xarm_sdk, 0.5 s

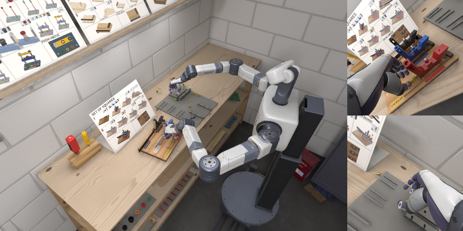R 733 -198 102, 3 25 -97, 100 -10 0, 20, tips 15 22 124, 15 71 125, 6 44 74, -10 40 66, -21 39 59. L 595 181 77, 3 -2 -100, -96 27 -3, 18, tips 15 -31 124, 21 -64 125, 4 -63 125, -12 -64 122, -27 -66 110. Base. Camera 216 1123 1253, 26 -67 -70, -93 -36 -1
right.set_servo_cartesian([733.2, -197.7, 102.3, 179.8, -14.8, 84.5])
right.set_gripper_position(180)
right.move_thumb(15.0, 22.0, 124.1)
right.move_index(14.9, 71.2, 124.9)
right.move_middle(6.2, 43.5, 74.1)
right.move_ring(-9.7, 39.9, 65.8)
right.move_little(-21.0, 38.6, 59.2)
left.set_servo_cartesian([595.3, 181.1, 77.3, -178.1, -0.6, -105.5])
left.set_gripper_position(159)
left.move_thumb(14.8, -30.5, 124.2)
left.move_index(20.8, -63.6, 125.4)
left.move_middle(3.6, -63.4, 125.1)
left.move_ring(-12.2, -63.6, 121.9)
left.move_little(-27.2, -65.8, 109.7)
base.move(0.0, 0.0, 0.0)

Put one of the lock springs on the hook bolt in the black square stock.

right.set_servo_cartesian([733.1, -197.8, 102.5, 179.8, -14.8, 84.5])
right.move_thumb(15.2, 21.2, 124.0)
right.move_index(14.7, 70.9, 124.8)
right.move_middle(6.1, 43.7, 73.8)
right.move_ring(-9.8, 39.9, 65.7)
right.move_little(-21.1, 38.8, 58.8)
left.set_servo_cartesian([583.5, 242.6, 88.5, -176.3, -0.8, -106.0])
left.set_gripper_position(162)
left.move_thumb(14.8, -30.6, 124.2)
left.move_index(20.8, -64.4, 125.1)
left.move_ring(-12.1, -63.6, 121.9)
left.move_little(-27.2, -66.0, 109.8)
